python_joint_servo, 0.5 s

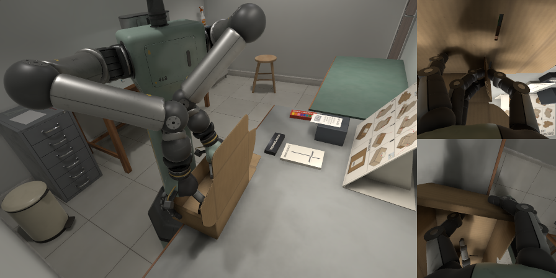R joints 105 32 -119 106 -70 5 -66, 507 -191 826, 2 -7 -100, -68 -74 4, 100, tips 0 -49 144, 23 11 143, 0 69 146, -23 50 147. L joints 111 -12 -125 108 -72 -3 145, 456 21 814, 36 29 -89, -50 86 8, 0, tips 0 9 141, 23 -75 146, 0 -6 145, -23 -1 145. Torso joints 659. Base. Camera 938 -312 1388, -72 38 -58, 51 85 -9
right.servo_j([1.840, 0.563, -2.076, 1.846, -1.225, 0.087, -1.155])
right.gripper.move(0.100)
right.move_thumb(0.000, -0.049, 0.144)
right.move_index(0.023, 0.011, 0.143)
right.move_middle(0.000, 0.069, 0.146)
right.move_ring(-0.023, 0.050, 0.147)
left.servo_j([1.933, -0.210, -2.178, 1.889, -1.261, -0.058, 2.529])
left.gripper.move(0.000)
left.move_thumb(0.000, 0.009, 0.141)
left.move_index(0.023, -0.075, 0.146)
left.move_middle(0.000, -0.006, 0.145)
left.move_ring(-0.023, -0.001, 0.145)
torso.move(0.659)
base.move(0.000, 0.000, 0.000)

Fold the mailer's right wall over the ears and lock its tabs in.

right.servo_j([1.804, 0.583, -2.042, 1.818, -1.269, 0.091, -0.836])
right.gripper.move(0.102)
right.move_thumb(0.000, -0.052, 0.147)
right.move_index(0.023, 0.012, 0.144)
right.move_middle(0.000, 0.068, 0.146)
right.move_ring(-0.023, 0.042, 0.147)
left.servo_j([1.915, -0.217, -2.191, 1.869, -1.253, -0.047, 2.517])
left.move_thumb(0.000, -0.005, 0.134)
left.move_index(0.023, -0.072, 0.148)
left.move_middle(0.000, 0.008, 0.139)
left.move_ring(-0.023, 0.009, 0.140)
torso.move(0.657)
base.move(0.000, 0.000, 0.001)
